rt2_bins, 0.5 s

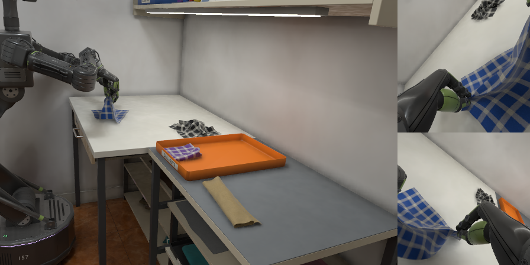R 454 -115 939, 3 -2 -100, 99 -14 3, 0, tips 14 39 125, 24 49 125, 7 51 126, -10 43 56, -22 42 51. L 490 85 853, 1 0 -100, -96 30 -1, 0, tips 14 -38 126, 24 -51 126, 6 -53 126, -10 -43 56, -22 -42 51. Base. Camera 141 -1862 1318, 41 86 -30, 91 -41 7

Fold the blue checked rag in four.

0 123 128 134 128 128 134 255 128 128 128 128 128 128 128 128 128 128 128 128 128 128 128 117 134 151 128 128 140 255 128 128 128 128 128 128 128 128 128 128 128 128 128 128 128 128 128 128
